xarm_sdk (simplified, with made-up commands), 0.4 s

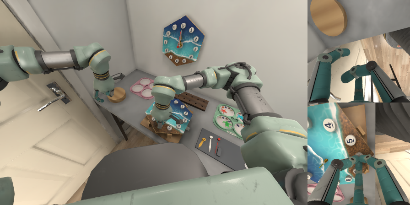R 361 -86 84, 0 0 -100, -17 99 0, 1, tips 0 -8 147, 8 5 147, -7 5 147. L 521 177 150, 10 17 -98, -49 -85 -19, 46, tips 0 -29 102, 28 -16 147, -28 -16 147. Base. Camera 105 -11 558, 64 -10 -76, -15 -99 0
right.set_servo_cartesian([360.9, -86.2, 84.1, -179.9, -0.2, -170.1])
right.set_gripper_position(8)
right.move_thumb(0.0, -7.9, 147.2)
right.move_index(8.1, 4.8, 147.4)
right.move_middle(-7.3, 4.6, 147.4)
left.set_servo_cartesian([520.9, 176.9, 149.7, -168.9, -0.1, -30.2])
left.set_gripper_position(274)
left.move_thumb(0.0, -28.5, 102.2)
left.move_index(27.6, -16.1, 146.8)
left.move_middle(-28.0, -16.1, 146.5)
base.move(0.0, 0.0, 0.0)

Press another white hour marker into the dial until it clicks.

right.set_servo_cartesian([336.8, -130.6, 79.2, -179.9, -0.1, -170.1])
right.set_gripper_position(3)
right.move_thumb(0.0, -6.6, 146.6)
right.move_index(8.0, 3.9, 147.2)
right.move_middle(-6.0, 3.8, 146.9)
left.set_servo_cartesian([518.9, 176.1, 151.2, -168.8, -0.2, -30.2])
left.move_thumb(0.0, -28.3, 101.8)
left.move_index(27.5, -16.5, 146.7)
left.move_middle(-27.9, -16.9, 146.8)
